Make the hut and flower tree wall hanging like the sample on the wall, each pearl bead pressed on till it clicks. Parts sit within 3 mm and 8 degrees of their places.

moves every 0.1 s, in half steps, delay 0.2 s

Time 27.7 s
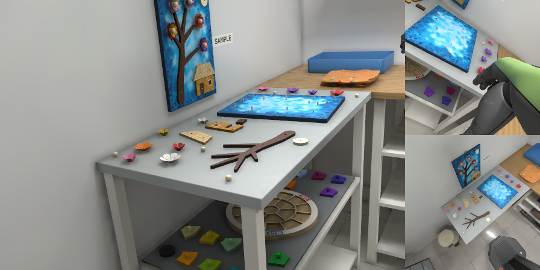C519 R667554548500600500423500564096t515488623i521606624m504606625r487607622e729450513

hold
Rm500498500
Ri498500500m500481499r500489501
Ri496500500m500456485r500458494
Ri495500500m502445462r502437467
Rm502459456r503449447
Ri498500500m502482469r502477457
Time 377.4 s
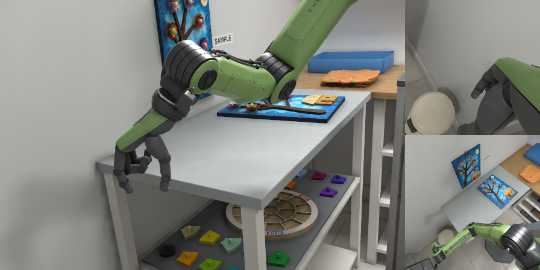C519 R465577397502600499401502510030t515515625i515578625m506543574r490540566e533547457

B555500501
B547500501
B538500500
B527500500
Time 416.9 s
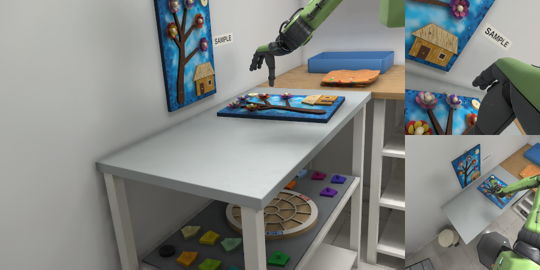C519 R544566573481593531459464584096t515489623i521602625m504606625r487605622e620483543

hold
hold
hold
hold
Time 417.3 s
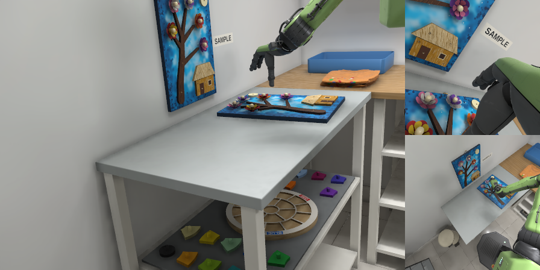C519 R544566573481593531459464584096t515488623i521602625m504607625r487606621e620483543

hold
hold
hold
hold
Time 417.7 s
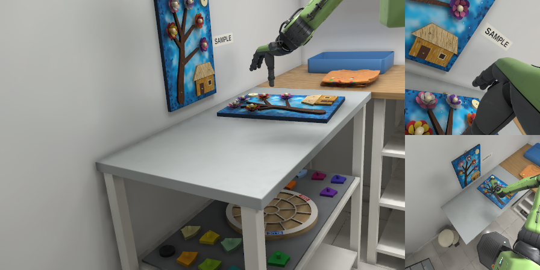C519 R544566573481593531459464584096t515488623i521602625m504607625r487606621e620483543

hold
hold
hold
hold
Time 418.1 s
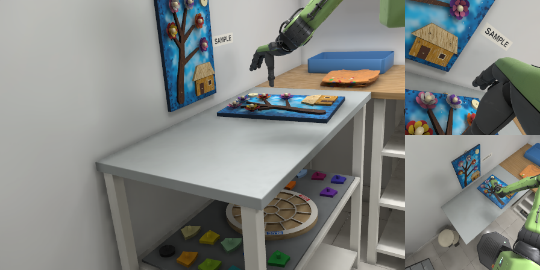C519 R544566573481593531459464584096t515488623i521602625m504607625r487606621e620483543

done
